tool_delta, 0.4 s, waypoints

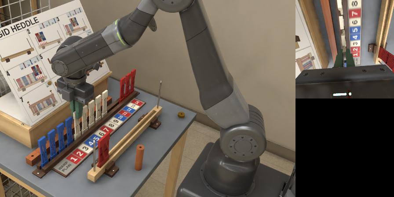R -168 679 844, 0 100 0, 86 0 -51, 7. Base. Camera 801, 5 58 81, 100 -9 0

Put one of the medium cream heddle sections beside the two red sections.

R499529462500500500493 B500500500
